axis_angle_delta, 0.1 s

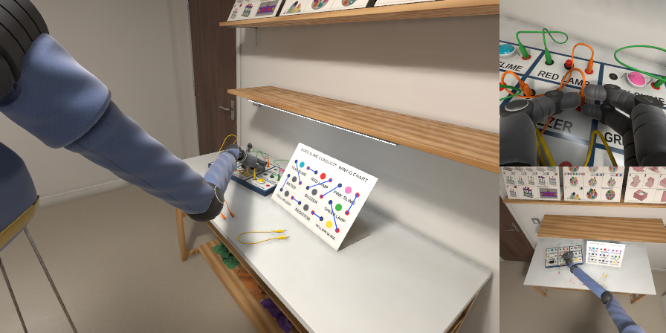R 1002 -734 61, 60 -54 -59, -64 -77 5, 2, tips 0 -15 160, 15 10 159, -15 9 160. Base. Camera -338 -566 691, 90 -8 -42, -8 -100 1

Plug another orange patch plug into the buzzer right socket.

position: -0.5 0.4 -0.1; rotation: 0.54 0.84 -0.07 8.5; gripper: 0.0; thumb: 0.0 0.5 -0.4; index: 0.0 -0.4 -0.1; middle: 0.0 -0.2 -0.2
base: 0.0 0.0 0.0
